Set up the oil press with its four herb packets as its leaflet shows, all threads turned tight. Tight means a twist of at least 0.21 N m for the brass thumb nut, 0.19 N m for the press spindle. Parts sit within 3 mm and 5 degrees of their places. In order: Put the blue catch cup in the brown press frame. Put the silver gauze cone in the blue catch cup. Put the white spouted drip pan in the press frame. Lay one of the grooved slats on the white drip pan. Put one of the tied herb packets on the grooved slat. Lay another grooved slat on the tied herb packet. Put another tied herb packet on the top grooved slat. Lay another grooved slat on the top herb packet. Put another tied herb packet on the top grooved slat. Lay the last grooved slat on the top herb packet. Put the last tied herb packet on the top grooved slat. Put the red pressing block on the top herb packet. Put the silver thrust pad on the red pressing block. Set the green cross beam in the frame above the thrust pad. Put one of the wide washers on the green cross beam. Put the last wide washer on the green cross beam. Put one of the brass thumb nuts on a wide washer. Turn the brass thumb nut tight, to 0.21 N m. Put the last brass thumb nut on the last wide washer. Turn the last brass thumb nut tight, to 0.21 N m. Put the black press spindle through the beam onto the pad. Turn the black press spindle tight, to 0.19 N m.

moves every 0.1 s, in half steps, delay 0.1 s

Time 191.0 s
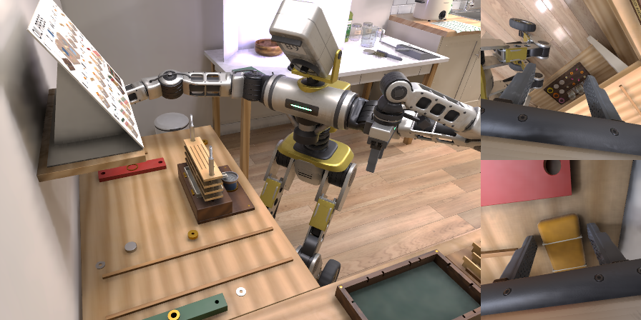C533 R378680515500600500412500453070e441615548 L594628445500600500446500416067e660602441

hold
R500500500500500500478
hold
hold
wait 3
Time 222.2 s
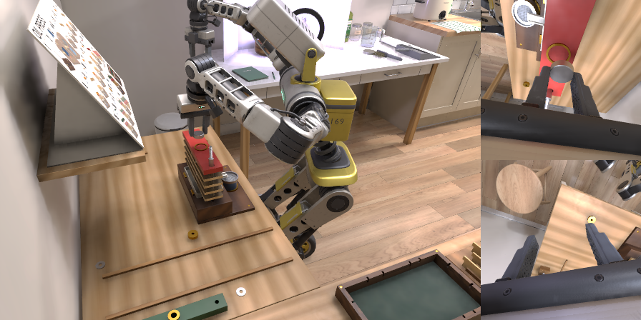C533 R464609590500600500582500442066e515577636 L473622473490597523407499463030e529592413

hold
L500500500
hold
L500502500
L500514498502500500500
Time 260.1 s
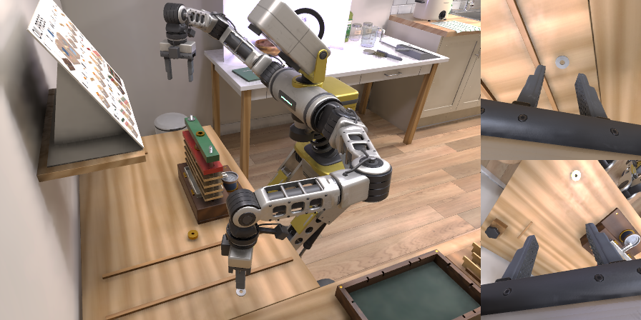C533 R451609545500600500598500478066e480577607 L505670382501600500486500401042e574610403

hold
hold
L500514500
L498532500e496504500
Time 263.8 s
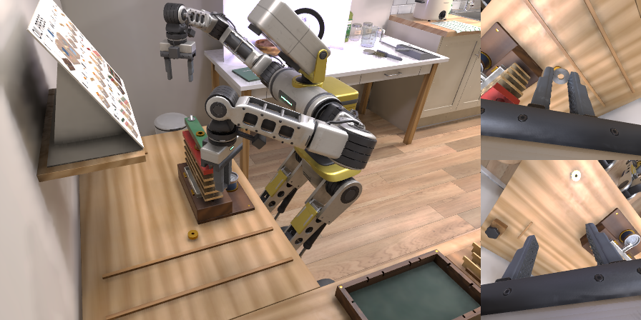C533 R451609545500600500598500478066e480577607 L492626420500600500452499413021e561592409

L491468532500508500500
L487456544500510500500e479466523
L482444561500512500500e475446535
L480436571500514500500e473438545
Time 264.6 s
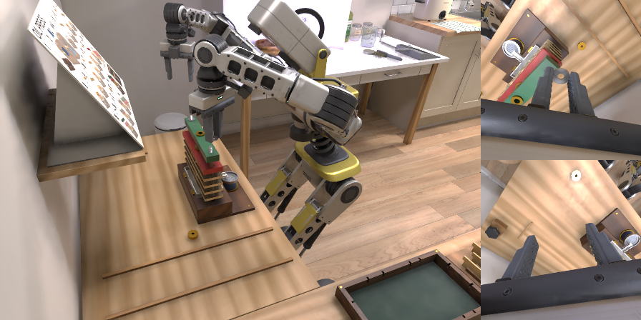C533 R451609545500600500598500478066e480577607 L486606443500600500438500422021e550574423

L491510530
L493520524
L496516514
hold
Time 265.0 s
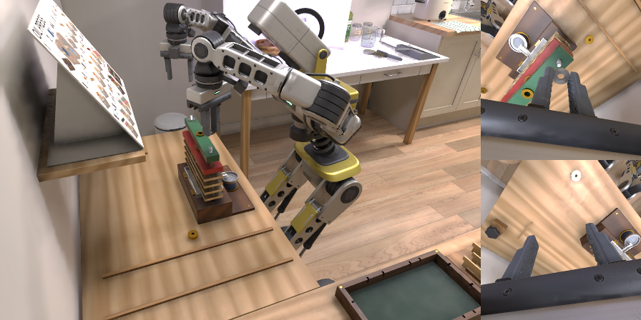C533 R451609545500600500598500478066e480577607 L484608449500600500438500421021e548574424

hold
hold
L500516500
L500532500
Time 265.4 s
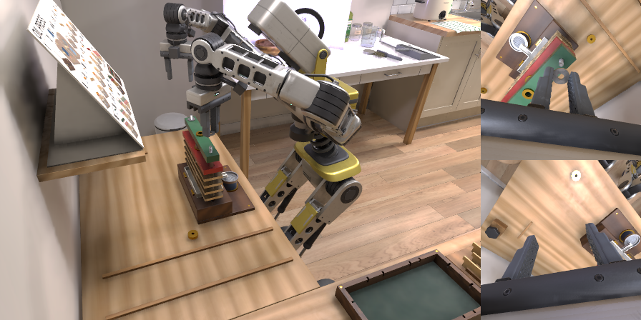C533 R451609545500600500598500478066e480577607 L484609449500600500438500422021e548575424

L500538498
L500534498
L500522500
hold
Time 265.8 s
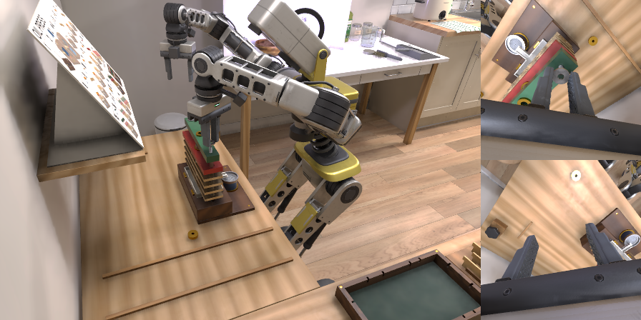C533 R451609545500600500598500478066e480577607 L484617449500600500438500422021e549578421

hold
hold
L498504500498500498500
L498508500
L500514500
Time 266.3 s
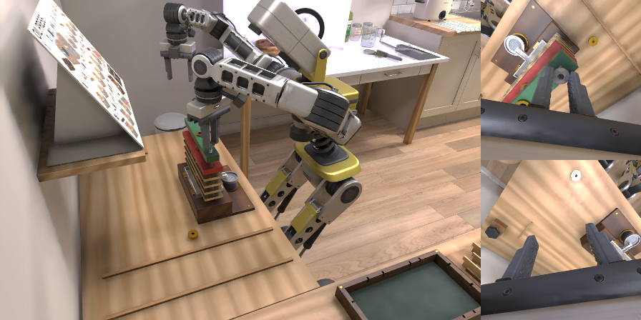C533 R451609545500600500598500478066e480577607 L484617449501600499438500422021e548578421

L500518500
L500522500
L500522500
L500514500
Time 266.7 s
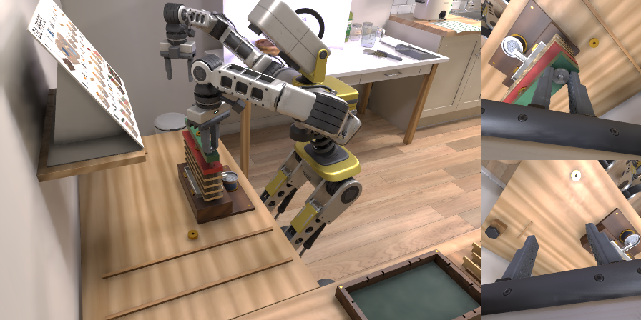C533 R451609545500600500598500478066e480577607 L484622449501600499438500422021e548579421

hold
hold
hold
L500500500500500500513
hold
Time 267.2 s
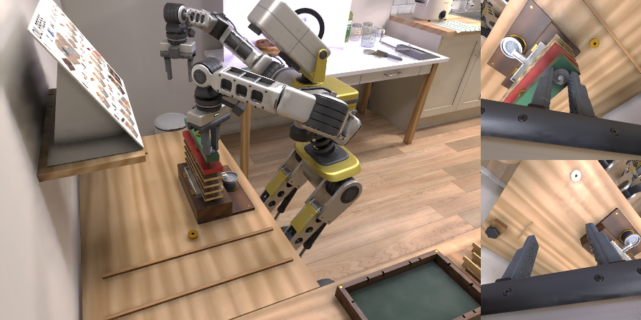C533 R451609545500600500598500478066e480577607 L484623449501600499438500422025e548580420

hold
hold
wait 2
L500482500
L500466500
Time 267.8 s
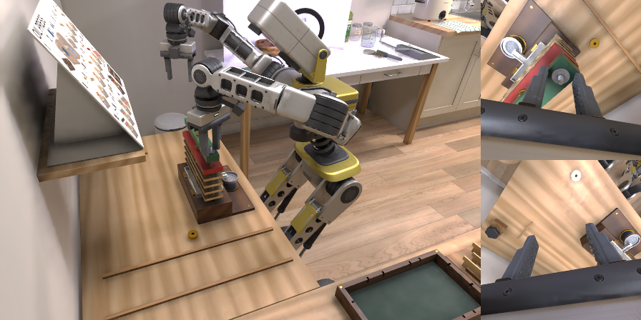C533 R451609545500600500598500478066e480577607 L484623449501600499438500421034e548580420

L500462500e502480514
L498468498500502500513
L494468488500506500500
L487470478500510500500
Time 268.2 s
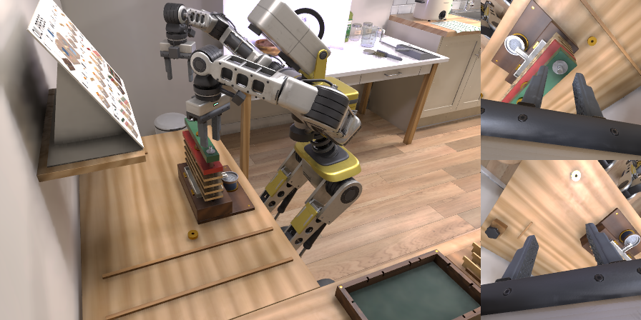C533 R451609545500600500598500478066e480577607 L483615449501600499437500422047e548577422

L485482472500512500500
L483494470500516500500
L481506464500522500500
L479514459500526500500
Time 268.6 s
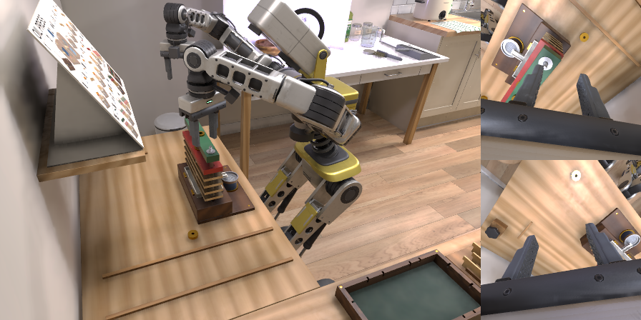C533 R451609545500600500598500478066e480577607 L480611443501600500429500430047e546577423

L481516462500524500500
L485518470500520500500
L483530468500524500500
L479540463500528500500
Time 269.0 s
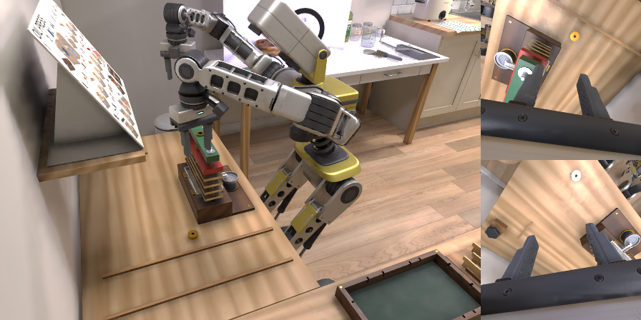C533 R451609545500600500598500478066e480577607 L476616434501600500416501445047e544581422

L481538468500522502500
L487532480500516502500
L490540486500512500500
L490558486500510500500
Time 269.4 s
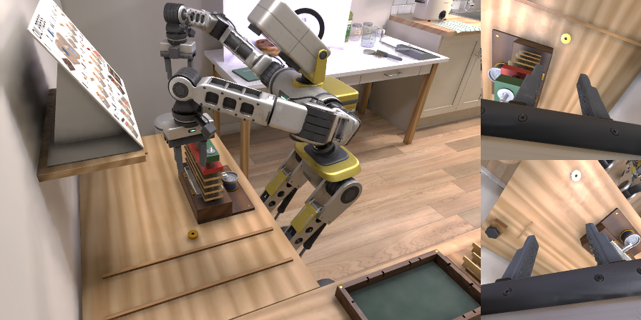C533 R451609545500600500598500478066e480577607 L472625429500600500409500458047e542586420

L492580488500508500500
L494596490500506500500e500532484
L496604492500506500500
L498604496
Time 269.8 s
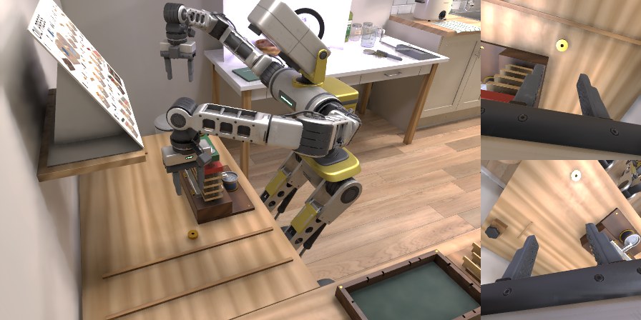C533 R451609545500600500598500478066e480577607 L471644427501600500407501463047e542593417

L498600498
L500592498
L500572500
L500548500
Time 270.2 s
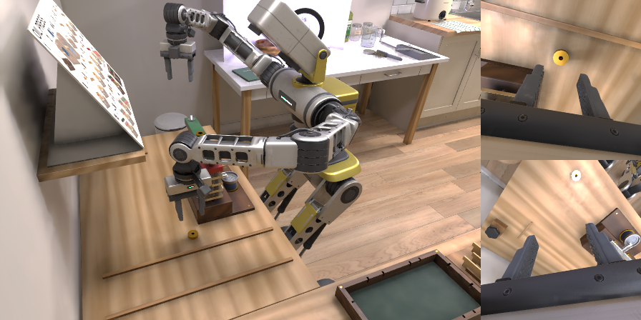C533 R451609545500600500598500478066e480577607 L471662426501600500407501463047e541600415

L500522500
L500506500500502500500
hold
hold
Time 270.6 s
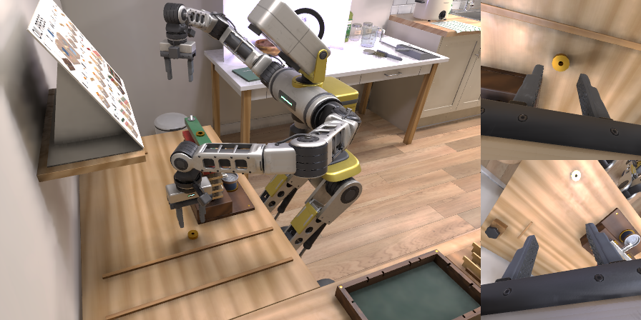C533 R451609545500600500598500478066e480577607 L471667426500600500407500464047e541603414

L500518500
L500536500
L500548500
L500550500
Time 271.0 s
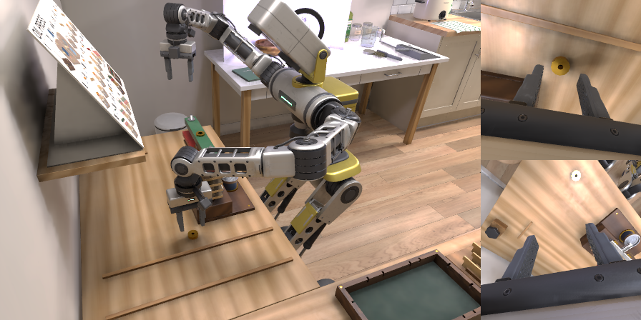C533 R451609545500600500598500478066e480577607 L471673426501600500407500464047e540606414

L500540500e498512500
L500526500e496502502
L500512502e496500502
hold
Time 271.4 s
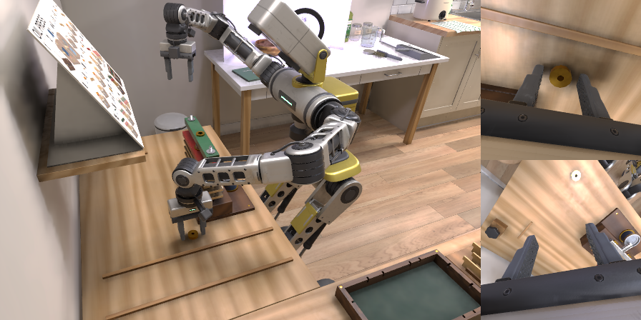C533 R451609545500600500598500478066e480577607 L471679426501600500407500464047e540607414

L500500500
L500500500500498502471
hold
L500500500500500500500
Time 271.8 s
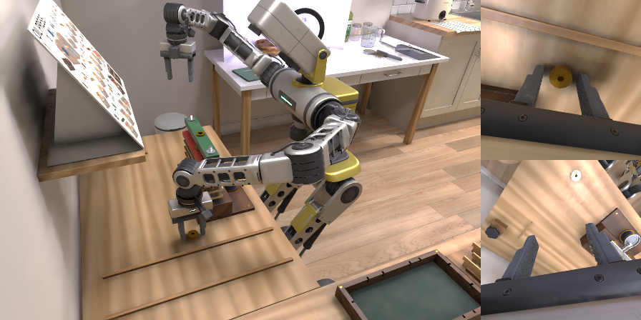C533 R451609545500600500598500478066e480577607 L471680427500600500407500463029e540607414

hold
hold
hold
L500480500
L500460500
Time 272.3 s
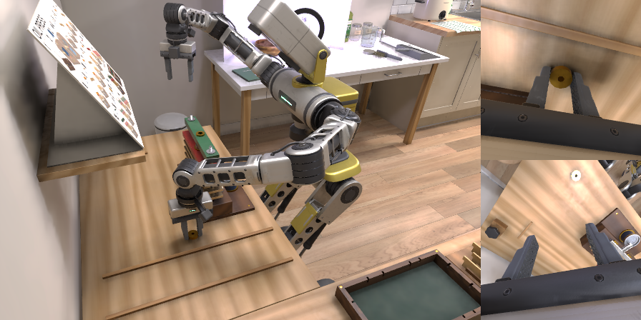C533 R451609545500600500598500478066e480577607 L471680427500600500407500463029e540607414

L500432500
L502414500
L502400500
L502398500500498500500
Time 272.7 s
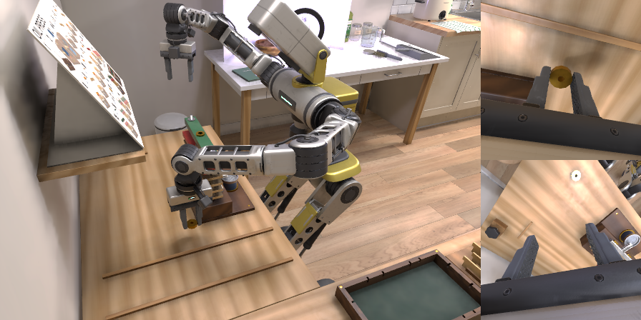C533 R451609545500600500598500478066e480577607 L471664427500600500407500463029e542600414

L504398502500496500500
L506398502
L506402502500496500500e502454516
L508410502500494498500
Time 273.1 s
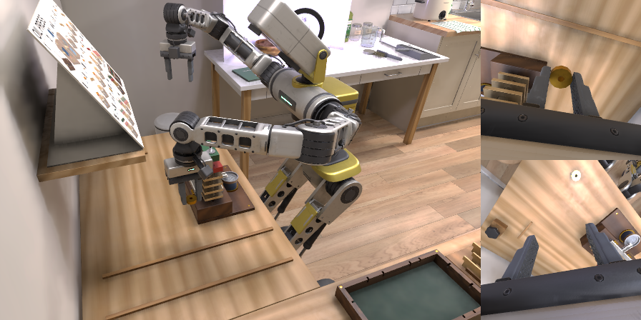C533 R451609545500600500598500478066e480577607 L472642427499600500408500461029e543591417

L510432502498492498500
L510454502500492500500
L512460506500490500500
L516454510500488500500
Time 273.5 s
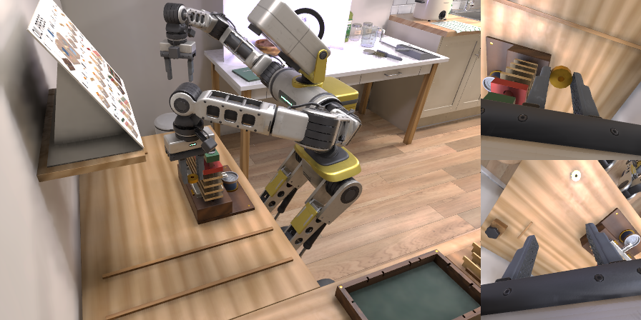C533 R451609545500600500598500478066e480577607 L474628427500600500410500456029e544586418

L519442524500482500500
L521436533500478500500
L519446532500482500500
L513462526500486500500
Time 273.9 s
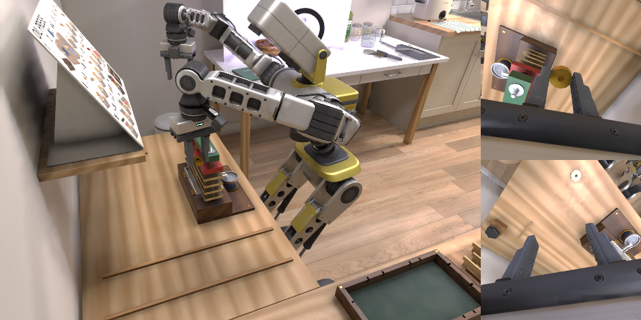C533 R451609545500600500598500478066e480577607 L477617432500600500416500446029e546582420

L509468528500488500500
L511466534500486500500
L513464542500480500500
L515466548500476500500
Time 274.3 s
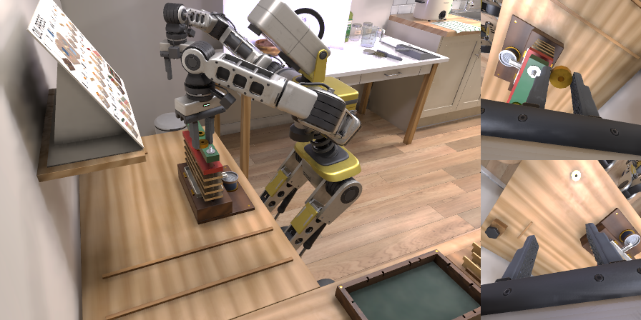C533 R451609545500600500598500478066e480577607 L480609438500600500422500437029e547578422

L513480544500478500500
L511496532500482500500
L507510524502486500500e506492502
L504518518502488500500
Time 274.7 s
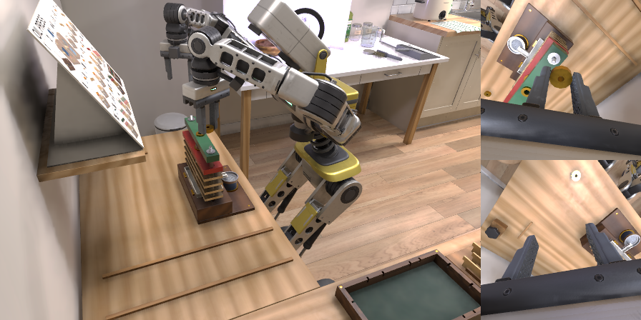C533 R451609545500600500598500478066e480577607 L483605448500600499434499425029e547574425

L504514512
hold
L500500500500500500500
hold
